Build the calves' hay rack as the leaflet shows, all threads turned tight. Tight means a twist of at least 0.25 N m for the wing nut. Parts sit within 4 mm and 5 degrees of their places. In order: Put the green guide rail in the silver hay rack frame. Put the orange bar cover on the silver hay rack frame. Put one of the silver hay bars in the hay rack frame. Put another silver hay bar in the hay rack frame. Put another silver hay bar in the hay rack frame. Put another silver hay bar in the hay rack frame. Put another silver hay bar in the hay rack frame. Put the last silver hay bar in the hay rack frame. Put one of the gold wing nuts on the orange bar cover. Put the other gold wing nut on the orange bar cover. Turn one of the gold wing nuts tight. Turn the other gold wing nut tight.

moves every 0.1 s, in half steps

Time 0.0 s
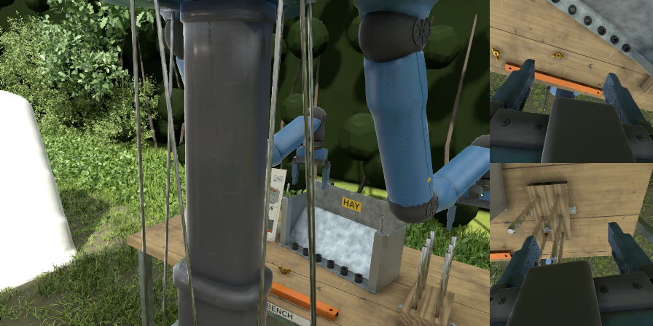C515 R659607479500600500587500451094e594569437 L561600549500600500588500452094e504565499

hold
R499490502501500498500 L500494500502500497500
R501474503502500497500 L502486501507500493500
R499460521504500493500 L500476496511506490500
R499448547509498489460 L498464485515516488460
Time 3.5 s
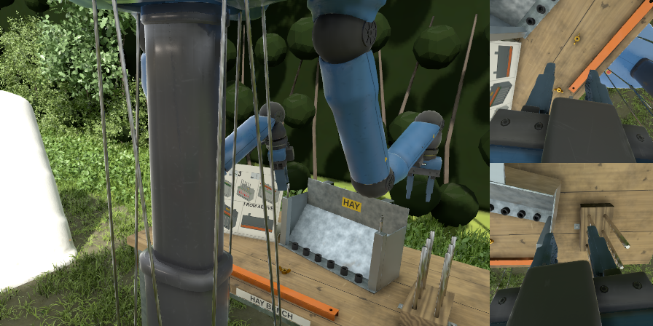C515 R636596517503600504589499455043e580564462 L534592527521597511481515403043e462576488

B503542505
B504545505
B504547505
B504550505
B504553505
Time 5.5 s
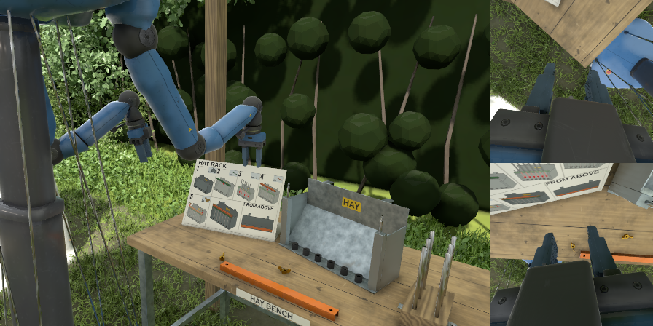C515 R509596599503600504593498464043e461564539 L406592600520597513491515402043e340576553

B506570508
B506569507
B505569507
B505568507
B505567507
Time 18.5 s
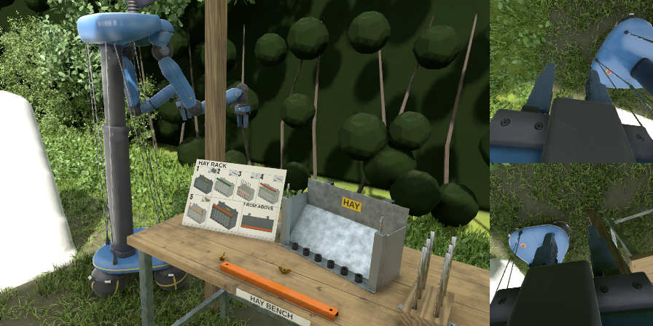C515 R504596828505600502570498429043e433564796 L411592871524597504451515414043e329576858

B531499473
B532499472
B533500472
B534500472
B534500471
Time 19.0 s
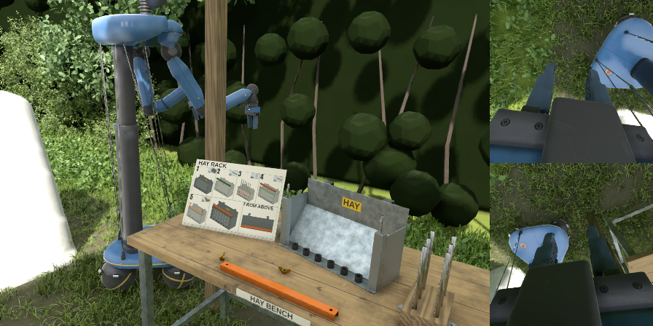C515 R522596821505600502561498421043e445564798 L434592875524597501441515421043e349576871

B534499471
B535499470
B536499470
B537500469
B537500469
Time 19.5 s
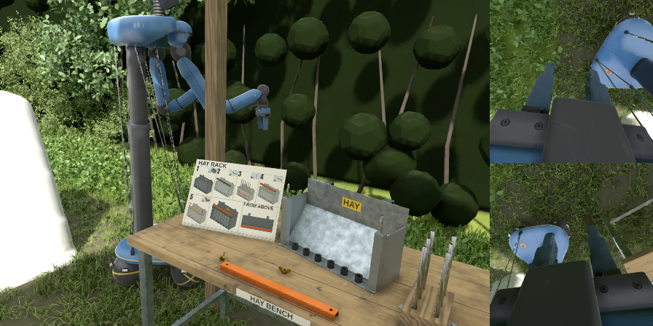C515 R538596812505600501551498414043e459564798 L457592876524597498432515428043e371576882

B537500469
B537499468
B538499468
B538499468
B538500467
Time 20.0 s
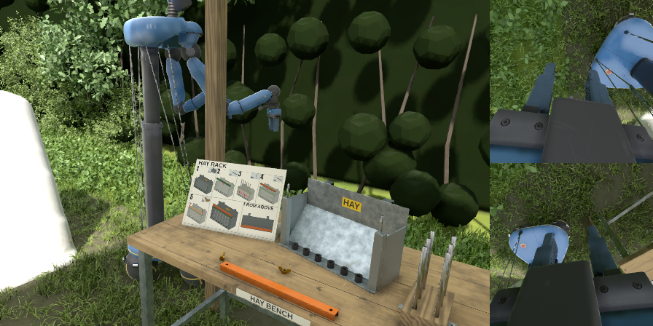C515 R553596802505600500540498409043e474564797 L481592875523597495424515437043e397576891

B539500467
B540499467
B540499467
B539499467
B539500466
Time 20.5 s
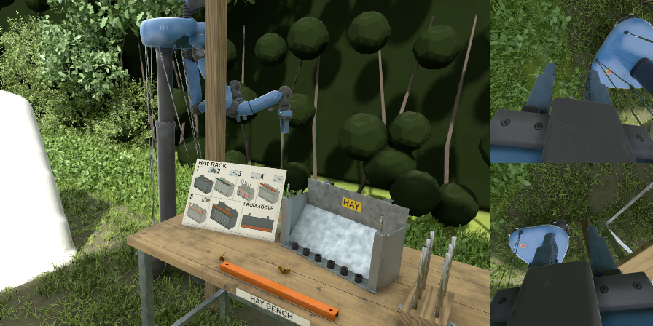C515 R568596789505600500528498404043e488564794 L506592871523597492416515447043e424576897

B539499466
B540499466
B540499467
B539500467
B539500467
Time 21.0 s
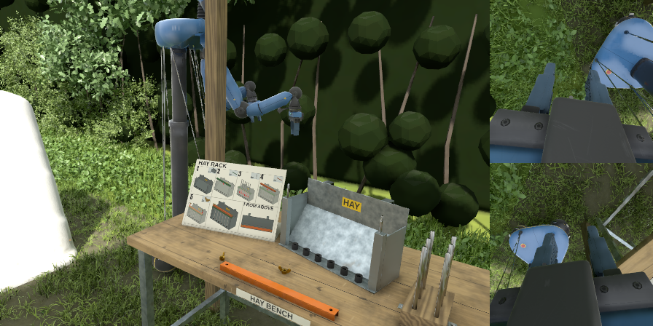C515 R581596773505600499515498401043e503564789 L530592863521597490410515459043e453576900

B540499466
B540499467
B538499467
B538500467
B538500467
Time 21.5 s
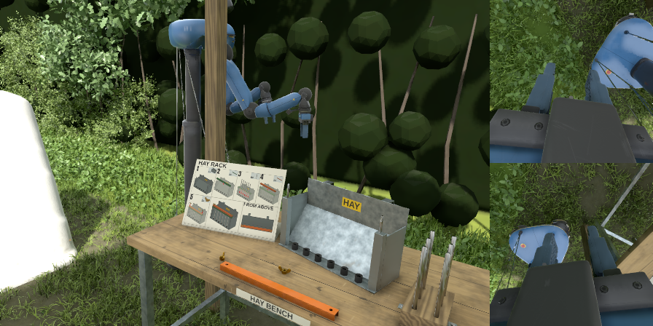C515 R592596756505600499503498400043e516564783 L552592852520597487406515471043e481576898

B539499468
B538499468
B538500468
B537500469
B537499469
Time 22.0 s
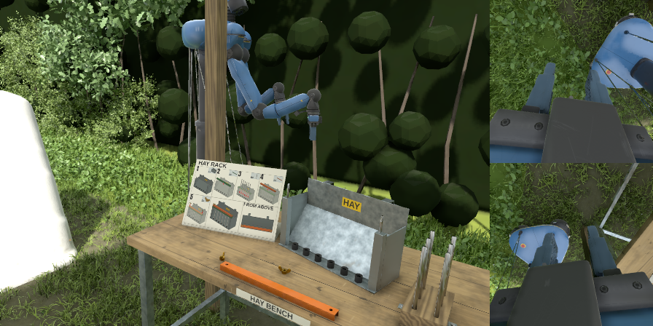C515 R600596739505600498490498400043e528564775 L573592839518597485403515482043e508576894

B536499469
B535500470
B535500471
B535499471
B534499471
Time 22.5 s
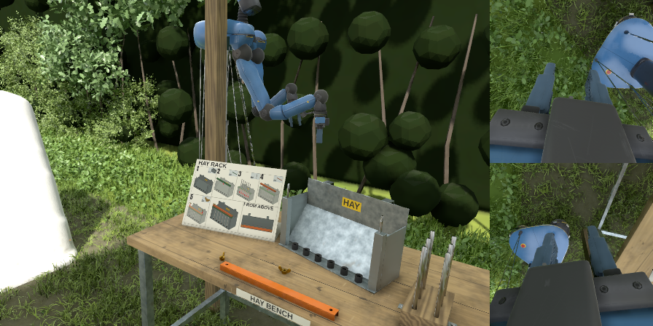C515 R606596723504600497479498402043e539564766 L590592825516597483401515494043e532576887

B533500472
B533500472
B532500473
B531499473
B530499474
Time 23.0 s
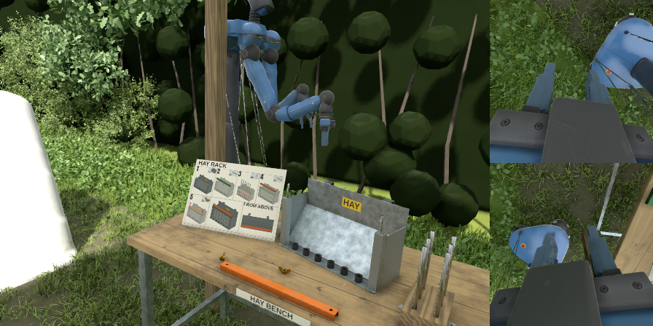C515 R609596707504600497469498405043e547564757 L604592810514597481401515504043e553576878

B530500475
B529500476
B528500476
B527500477
B526500478
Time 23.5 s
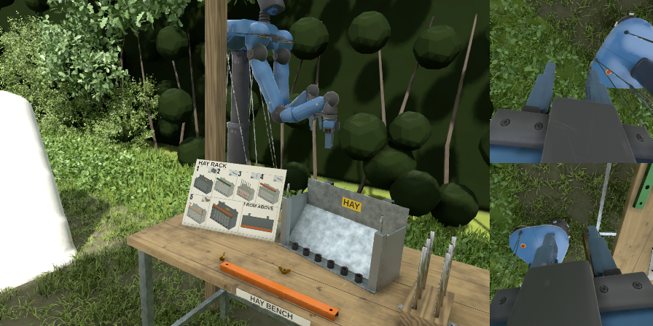C515 R611596693504600497460498408043e554564748 L616592796512597480402515513043e571576868

B525500479
B524500479
B524500480
B523500481
B521500482
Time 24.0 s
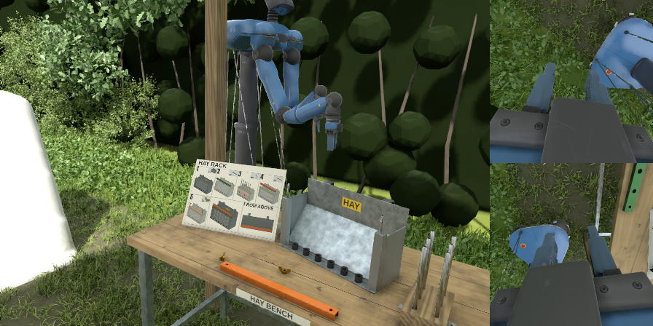C515 R611596681503600496453498412043e559564740 L624592783511597479403515521043e586576858

B520500483
B520500483
B519500484
B517500486
B516500487
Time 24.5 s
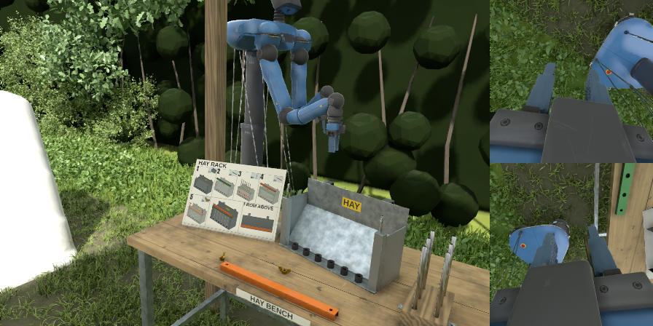C515 R611596671503600496448498415043e563564734 L630592773510597478405515527043e597576850

B515500487
B514500488
B512500489
B511500490
B510500491
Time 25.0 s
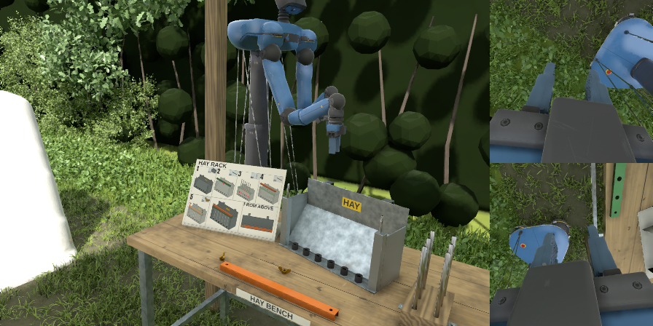C515 R610596665503600496444498417043e564564729 L634592765509597478406515531043e604576844

B510500492
B508500493
B507500495
B506500496
B505500496
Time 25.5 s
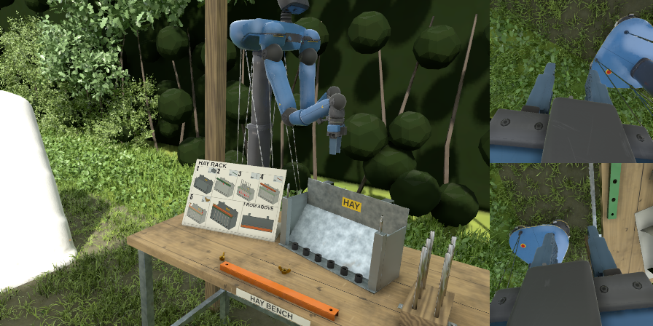C515 R610596661503600496442498418043e566564726 L636592761508597478407515533043e608576840

hold
B501500498
B501499499
B505492499
B511480498
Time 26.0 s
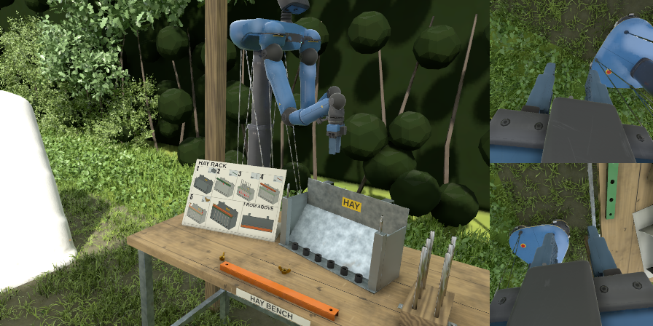C515 R609595659503600495442498419043e566564724 L635592759508597477407515533043e609576838

B518468496
B521463495
B518467495
B511479497
hold
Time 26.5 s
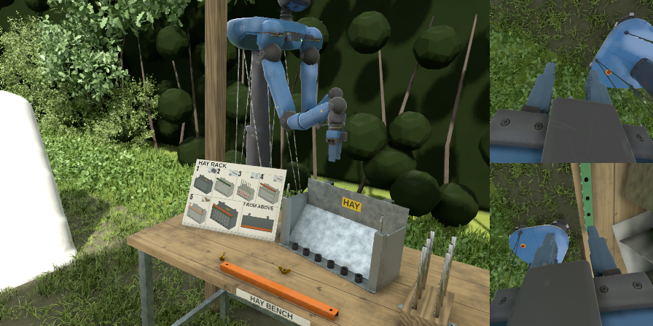C515 R604598637503600497440500420043e562564705 L632593736508597479408515535043e606576818

hold
B499503501
B500500500
B502497499
B503494499
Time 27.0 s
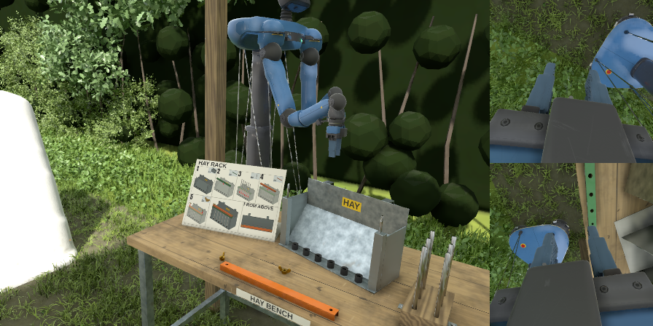C515 R605595641503600495441498420043e562564706 L632592741507597477408515535043e606576818

B504493499
B504493499
B503494499
B503494500
B503494500
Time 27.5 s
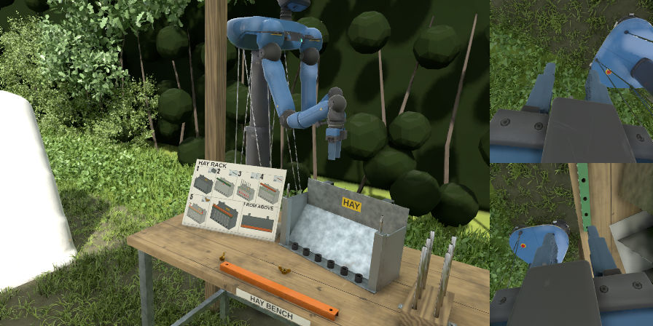C515 R603596636503600496440498420043e561564701 L631592735508597477408515535043e606576814

B504493499
B505492498
B505491499
B505491499
B505491499
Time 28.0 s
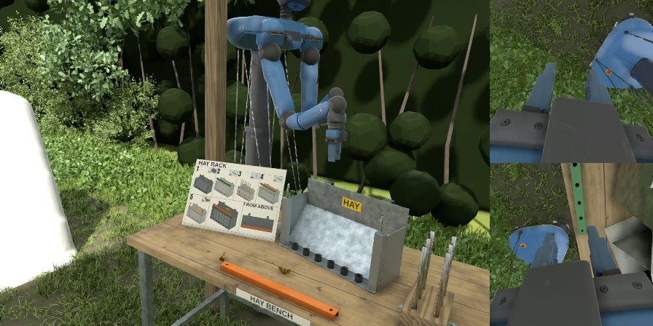C515 R601597629503600496440499420043e560564696 L630592728507597478408515536043e605576809

B505491499
B505491499
B505491499
B505491499
B505491499
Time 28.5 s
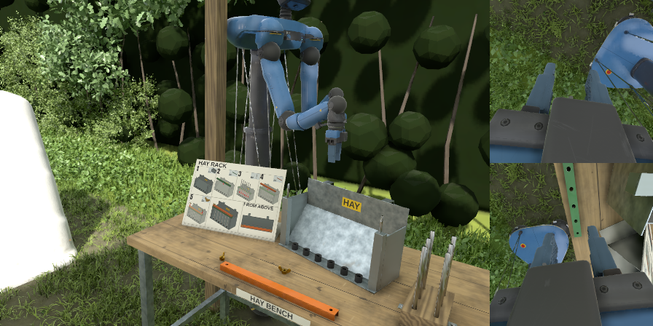C515 R600596624503600496440498420043e558564691 L629592723507597477408515536043e604576803

B505491498
B505491498
B505491499
B504492500
B504493499
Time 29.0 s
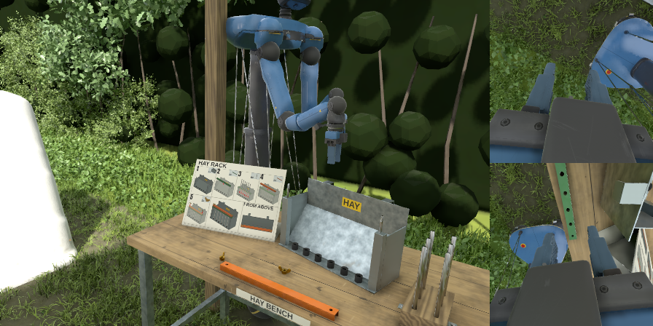C515 R598596618503600496439498421043e557564685 L628592717507597477408515536043e603576797

B504493499
B504493499
B503494499
B503495499
B502496500
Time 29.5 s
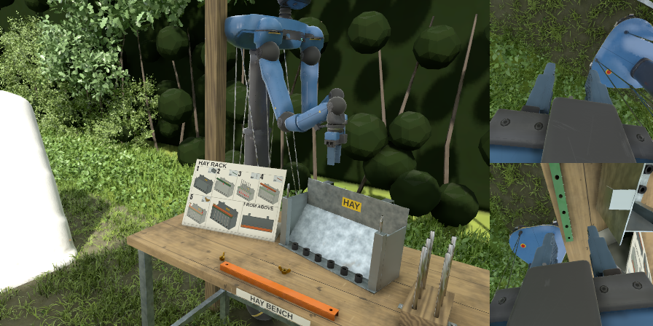C515 R597596615503600496439498421043e556564681 L627592713507597477408515537043e603576793

B502496500
B502497499
B501498499
hold
hold
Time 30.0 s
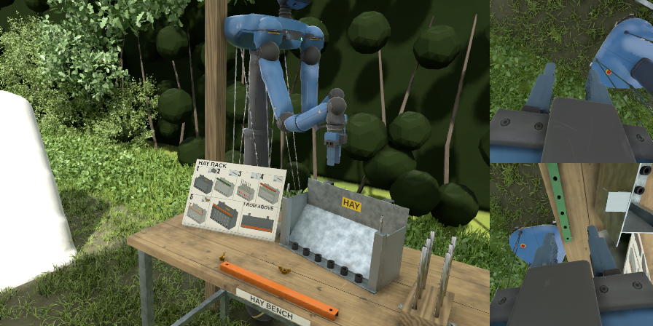C515 R597596613503600496439498421043e555564680 L627592712507597477408515537043e602576791

hold
hold
hold
hold
hold
hold
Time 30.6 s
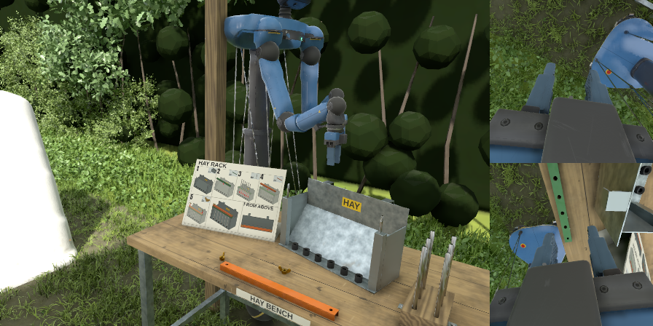C515 R597596613503600496439498421043e555564680 L627592712507597477408515537043e602576791

hold
hold
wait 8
R500502500 L500502500
R500512500e500512500 L500512500e500512500
R500528500e500530500 L500528500e500530500
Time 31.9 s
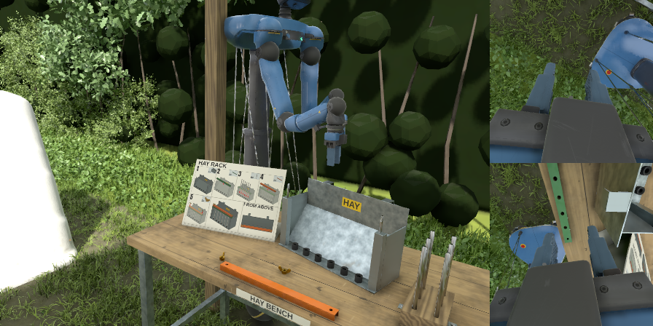C515 R597598613503600496439498421043e555565680 L627594712507597477408515537043e602576792

R499542502e500542500 L500542500e499540502
R500550500e498544503 L500550500e499542506
R500548500e499542502 L500548500e500540504
R500540500e500540500 L500540500e500540500
R500538500e500540500 L499536502e500540500
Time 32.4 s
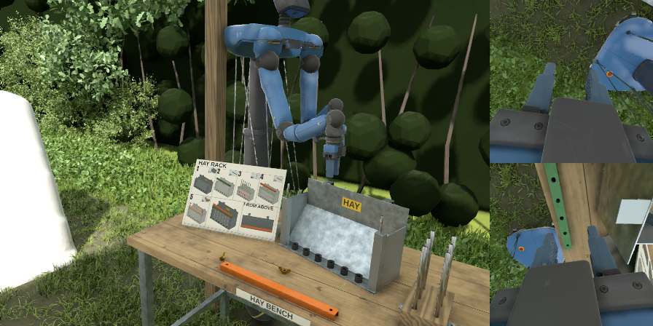C515 R597610613503600496439498421043e555576680 L627606712507597477408515537043e602588792

R500538500e500540500 L499538502e500540500
R499538502e500540500 L500540500e500540500
R500532500e501540498 L500532500e500540496
R500520500e502530497 L500518500e503532492
hold
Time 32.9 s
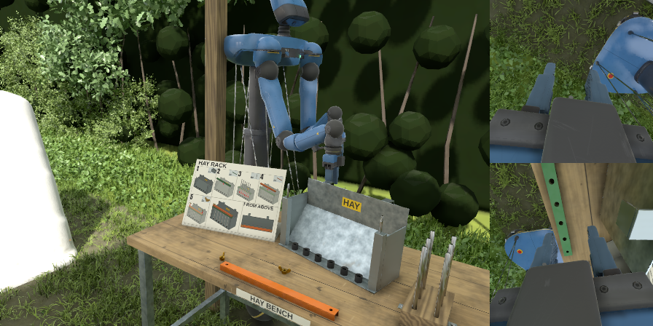C515 R597619613503600496439498421043e555587680 L627615712507597477408515537043e602598792

hold
hold
hold
hold
R508512503
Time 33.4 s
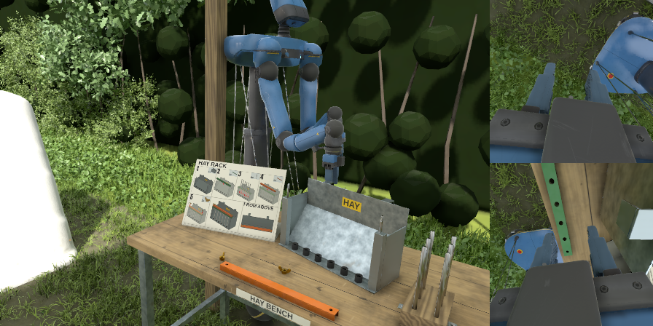C515 R597619613503600496439498421043e555587680 L626615712507597477408515537043e602598791

R520528506502500501500
R532552509505502503500
R541576509505502503500
R539598510503502502500
R530612509503502502500
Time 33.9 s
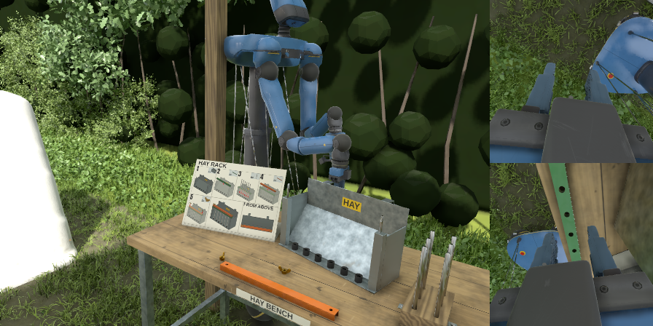C515 R604633615501600499438500421043e559586680 L627615712507597477408515537043e602598791

R519610507
R510598504
R504572500
R500544500
R499520502
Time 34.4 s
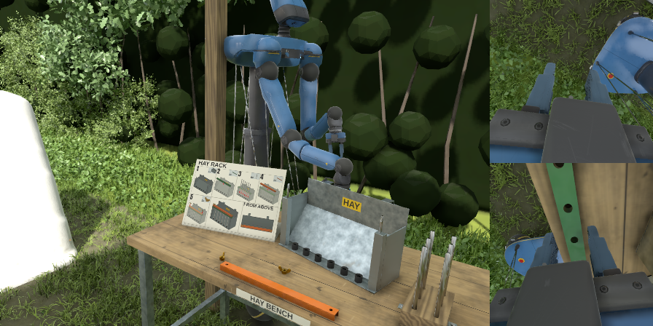C515 R608659616500600500437500422043e561584679 L627615712507597477408515537043e602598791

R500506500
hold
hold
R500512500
R499528502
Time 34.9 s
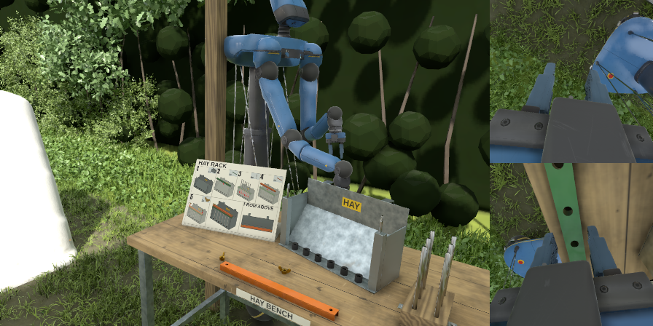C515 R608662616500600500438500422043e562584678 L626615712507597477408515537043e602598791

R500538500
R500542500500502500500
R500534500
R500522500
R500510500
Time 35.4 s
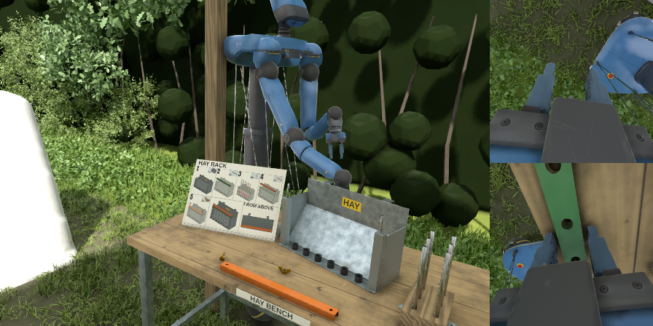C515 R608671616500600500437500423043e564581675 L627615712507597477408515537043e602598791

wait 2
R500500500500500500460
R500500500500500500460
R500500500500500500460
hold
R500500500500500500462
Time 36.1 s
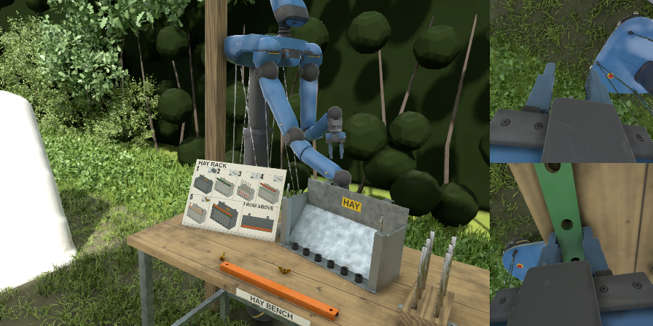C515 R608671616500600500437500422030e564581675 L627615712507597477408515537043e602598791

hold
hold
hold
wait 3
R500482500
R500460500
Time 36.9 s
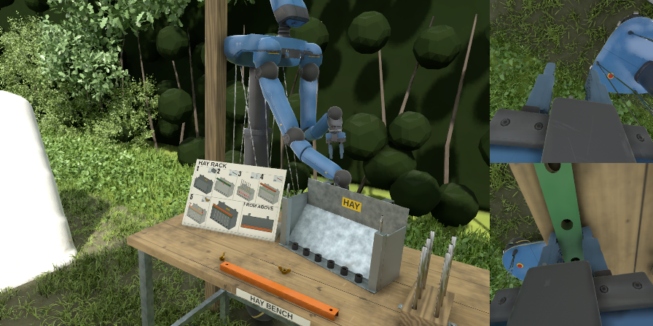C515 R608670616500600500437500422030e564582675 L627615712507597477408515537043e602599791

R501426498498498499500
R503396499
R504376498
R505366496
R507364493
